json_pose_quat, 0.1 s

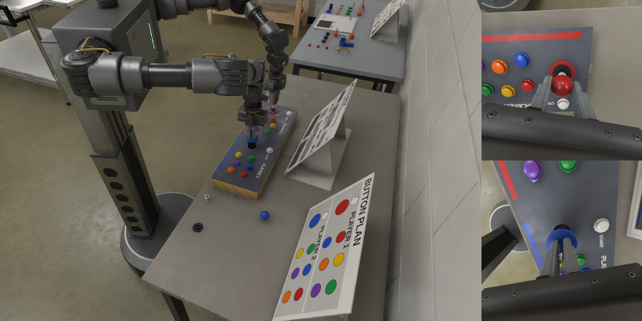R 502 -5 118, 0 0 -100, 96 -30 0, 8. L 591 260 114, 0 0 -100, 55 83 0, 33. Base. Camera 540 -949 907, -7 71 -70, 100 8 -1
{"right": {"position": [0.502, -0.005, 0.118], "rotation": [0.002, -0.805, -0.594, 0.000], "gripper": 0.008}, "left": {"position": [0.591, 0.260, 0.114], "rotation": [0.001, 0.290, 0.957, 0.000], "gripper": 0.033}, "base": [0.000, 0.000, 0.000]}

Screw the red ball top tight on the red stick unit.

{"right": {"position": [0.502, -0.004, 0.119], "gripper": 0.000}, "left": {"position": [0.591, 0.260, 0.113], "rotation": [0.001, 0.542, 0.840, -0.001], "gripper": 0.000}}
